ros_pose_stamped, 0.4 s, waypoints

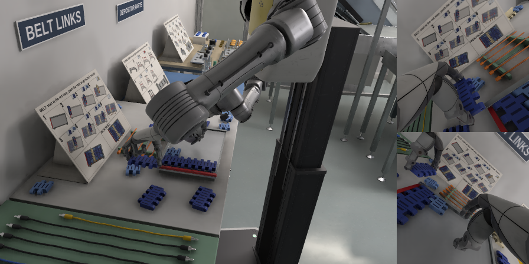R 306 -110 73, 18 -6 -98, 95 -24 19, 60, tips 12 12 134, 26 89 135, 7 89 135, -11 43 71. L 477 65 81, 3 -1 -100, -95 31 -3, 96, tips 10 4 134, 26 -109 136, 7 -107 135, -11 -47 60. Base. Camera 429 1035 729, -12 -87 -48, -99 10 6
right_pose: {position: {x: 0.3063, y: -0.1097, z: 0.0728}, orientation: {x: 0.785, y: 0.612, z: 0.052, w: 0.080}}
right_gripper: {position: 0.0604}
right_thumb: {thumb_x: 0.0124, thumb_y: 0.0125, thumb_z: 0.1337}
right_index: {index_x: 0.0260, index_y: 0.0891, index_z: 0.1351}
right_middle: {middle_x: 0.0074, middle_y: 0.0891, middle_z: 0.1354}
right_ring: {ring_x: -0.0109, ring_y: 0.0432, ring_z: 0.0713}
left_pose: {position: {x: 0.4766, y: 0.0653, z: 0.0814}, orientation: {x: -0.585, y: 0.811, z: -0.014, w: 0.008}}
left_gripper: {position: 0.0958}
left_thumb: {thumb_x: 0.0097, thumb_y: 0.0041, thumb_z: 0.1336}
left_index: {index_x: 0.0258, index_y: -0.1088, index_z: 0.1360}
left_middle: {middle_x: 0.0070, middle_y: -0.1071, middle_z: 0.1354}
left_ring: {ring_x: -0.0113, ring_y: -0.0469, ring_z: 0.0602}
base: {forward: 0.0000, left: 0.0000, turn_left: 0.000}

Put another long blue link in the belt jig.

right_pose: {position: {x: 0.2201, y: -0.2049, z: 0.0711}, orientation: {x: 0.765, y: 0.642, z: 0.034, w: 0.045}}
right_gripper: {position: 0.0605}
right_thumb: {thumb_x: 0.0125, thumb_y: 0.0126, thumb_z: 0.1338}
right_index: {index_x: 0.0259, index_y: 0.0893, index_z: 0.1351}
right_middle: {middle_x: 0.0073, middle_y: 0.0892, middle_z: 0.1354}
right_ring: {ring_x: -0.0109, ring_y: 0.0432, ring_z: 0.0714}
left_pose: {position: {x: 0.3745, y: 0.0035, z: 0.0959}, orientation: {x: -0.594, y: 0.804, z: -0.009, w: 0.007}}
left_gripper: {position: 0.0806}
left_thumb: {thumb_x: 0.0072, thumb_y: -0.0069, thumb_z: 0.1346}
left_index: {index_x: 0.0249, index_y: -0.1063, index_z: 0.1363}
left_middle: {middle_x: 0.0072, middle_y: -0.0986, middle_z: 0.1360}
left_ring: {ring_x: -0.0113, ring_y: -0.0470, ring_z: 0.0603}
base: {forward: -0.0001, left: 0.0001, turn_left: 0.000}
